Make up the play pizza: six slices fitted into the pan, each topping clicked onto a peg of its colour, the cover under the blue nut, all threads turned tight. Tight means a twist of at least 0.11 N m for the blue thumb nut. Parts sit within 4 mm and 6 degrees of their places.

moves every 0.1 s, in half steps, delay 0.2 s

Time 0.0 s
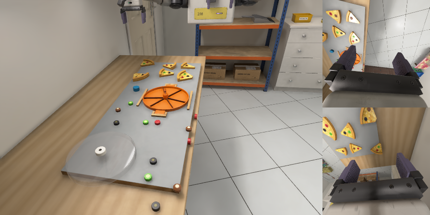C533 R457553533500600500402500521094e431520609 L565541525500600500598500479094e646508527

hold
R509504504500496500500 L509506502500504500500
R523508508500488500500 L522516504500512500500
R550518517500470500500 L543534507500530500500
R576526527500448500500 L565550511500552500500
R590532531500432500500 L578558513500570500500
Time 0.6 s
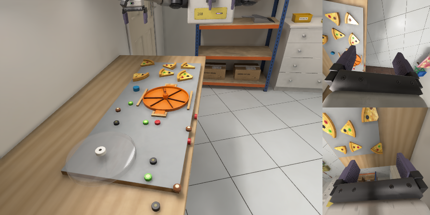C533 R462555535500600500401500511094e431520609 L569545526500600500595500468094e650511527

R592532531500422500500e506500484 L578558513500580500500
R587530528502418499500 L574558513500582500500
R580526527502416499500 L572556511500584500500e573544523
R578526526501416498500 L572556513499584498500
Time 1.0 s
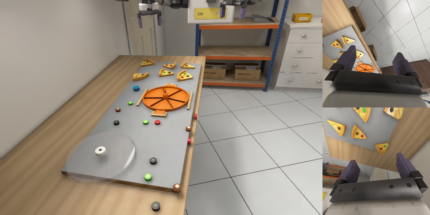C533 R481562541499600500410499457094e432521606 L586558529499600500563500422094e667523529

R576526527499418498500 L574556513499584498500
R576526527500418500500 L577560514500580500500
R576526527500418500500e522500459 L578560513500574500500
R580528527502418499500 L568552512499558498500
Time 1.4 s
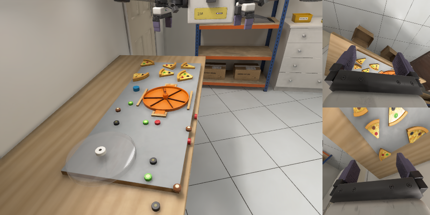C533 R498567546500600500452499412094e435523598 L602570531499600500506500400094e683532536

R585530528502418499500 L548536509499536498500
R587530530499422498500 L526518503500518500500
R590530531499428498500 L510506499
R578526526500444500500e549504439
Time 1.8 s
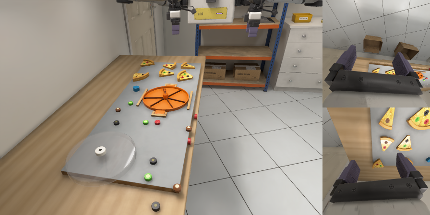C533 R516574552500600500511500401094e442524586 L613578533500600500476500403094e694538544

R555520518500464500500e540500456
R529510508500484500500
R510504506
R501500502
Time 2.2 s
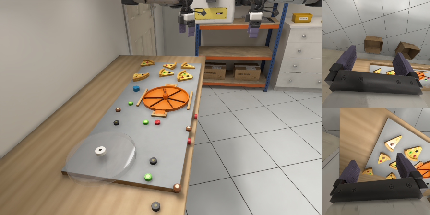C533 R529578556500600500540500408094e450524576 L613578533500600500476500403094e694538544

hold
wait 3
L500502500
Le500494500
R500502500
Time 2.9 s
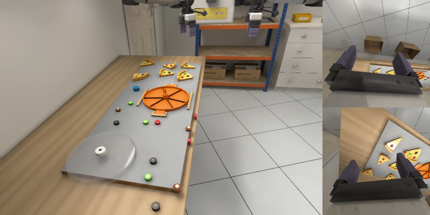C533 R529578557500600500540500408094e450524576 L613578533500600500476500403094e694538544

Re499498498 Le500490500
Re499496498 Le500490500
Re499492498 Le500488500
Re499492498 Le500490500
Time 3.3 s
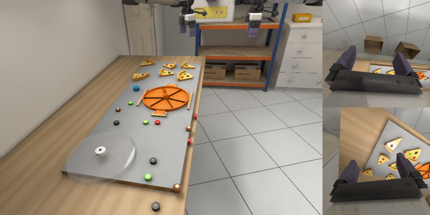C533 R529578556500600500540500408094e450524576 L613579533500600500476500403094e694536544

Re501490496 Le498488501
Re499488496 Le500484500
Re501488496 L500502500e498484501
Re501488498 Le498482501
